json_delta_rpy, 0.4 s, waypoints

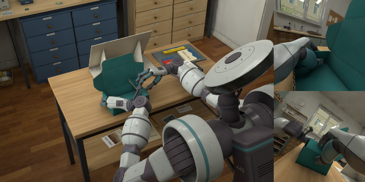R 833 -28 947, -1 77 -64, 0 64 77, 50, tips 21 23 154, 30 94 155, 6 92 154. L 859 195 893, 80 12 -59, -10 -94 -33, 2, tips 27 -52 151, 30 -78 154, 6 -70 154. Base. Camera -510 655 2101, 71 -34 -62, -45 -89 -2

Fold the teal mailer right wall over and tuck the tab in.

{"right": {"position": {"x": 1.4, "y": 4.1, "z": -4.8}, "rotation": {"roll": -5.7, "pitch": -0.1, "yaw": 0.0}, "grip": 0.43, "thumb": {"thumb_x": 0.5, "thumb_y": -0.2, "thumb_z": 0.2}, "index": {"index_x": -0.6, "index_y": -0.3, "index_z": 0.0}, "middle": {"middle_x": 0.0, "middle_y": 1.9, "middle_z": 0.7}}, "left": {"position": {"x": 0.8, "y": 0.1, "z": -3.4}, "rotation": {"roll": -0.2, "pitch": -1.6, "yaw": -0.4}, "grip": 0.00, "thumb": {"thumb_x": -1.1, "thumb_y": -19.0, "thumb_z": -8.1}, "index": {"index_x": -0.2, "index_y": 12.7, "index_z": -4.0}, "middle": {"middle_x": 0.5, "middle_y": 7.3, "middle_z": -3.3}}, "base": {"forward": 0.1, "left": -0.2, "turn_left": 0.0}}
